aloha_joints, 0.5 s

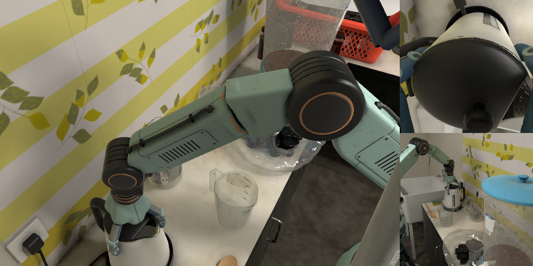R joints -71 43 80 -14 49 -123, 215 586 179, 11 10 -99, -92 -37 -14, 116, tips 0 -61 147, 63 37 145, -54 37 147. Torso joints 289. Camera -222 526 891, 69 -17 -70, -25 -97 0
[-1.231, 0.746, 1.388, -0.247, 0.851, -2.153, 0.82, 0.000, -0.061, 0.147, 0.063, 0.037, 0.145, -0.054, 0.037, 0.147, 0.289]

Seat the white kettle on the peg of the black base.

[-1.232, 0.740, 1.395, -0.249, 0.847, -2.151, 0.71, -0.001, -0.036, 0.146, 0.028, 0.015, 0.143, -0.021, 0.016, 0.142, 0.289]
